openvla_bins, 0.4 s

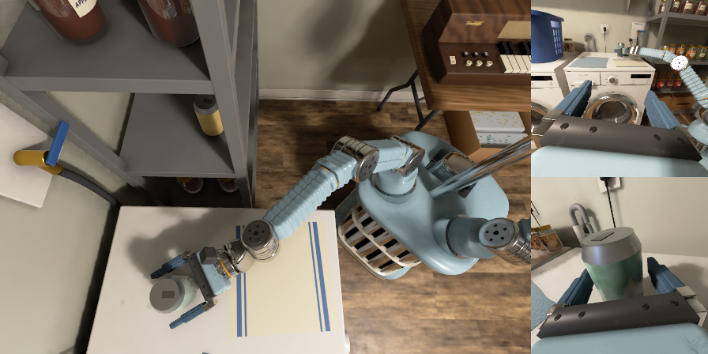R -201 248 534, -86 50 -8, -50 -81 32, 94. L 615 349 444, -99 -12 11, 16 -86 49, 94. Camera 645, 1 -37 -93

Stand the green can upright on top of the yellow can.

128 128 128 128 128 128 179 128 128 128 128 128 128 255
